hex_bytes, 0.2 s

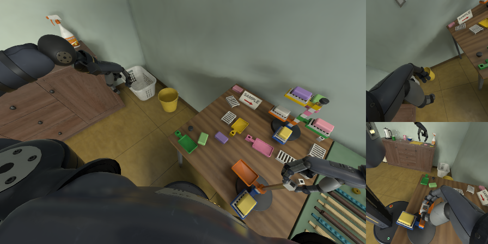R 335 416 41, -39 87 -30, -60 1 80, 17, tips 14 32 124, 24 64 125, 7 64 125, -11 43 56, -22 42 51. L -264 368 414, 0 100 0, -54 0 -84, 39, tips 15 -20 124, 24 -74 126, 6 -73 125, -10 -40 66, -21 -39 59. Base. Head 18 57. Camera 1467, 0 84 54, 100 0 0

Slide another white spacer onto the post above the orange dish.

76D8018FC800800800FAD800800800800800800800800800800800800800800800800800800800800800999800800800800800800800800800800800800800800800800800800800800
